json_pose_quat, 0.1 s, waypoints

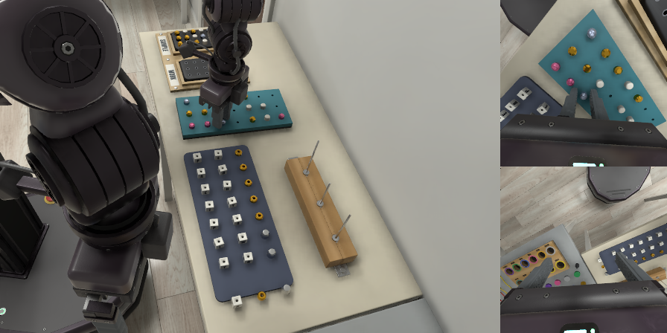R 405 -326 257, 0 0 -100, 0 100 0, 110. L 460 123 32, -1 0 -100, 44 90 0, 21. Base. Camera 496 -490 693, 4 60 -80, 99 8 12
{"right": {"position": [0.405, -0.326, 0.257], "rotation": [0.001, 0.000, -1.000, -0.001], "gripper": 0.110}, "left": {"position": [0.460, 0.123, 0.032], "rotation": [0.004, -0.225, -0.974, 0.001], "gripper": 0.021}, "base": [0.000, 0.000, 0.000]}

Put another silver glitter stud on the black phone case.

{"right": {"position": [0.406, -0.326, 0.257], "rotation": [0.000, 0.000, -1.000, 0.000]}, "left": {"position": [0.460, 0.123, 0.027], "rotation": [0.002, -0.223, -0.975, 0.001]}}
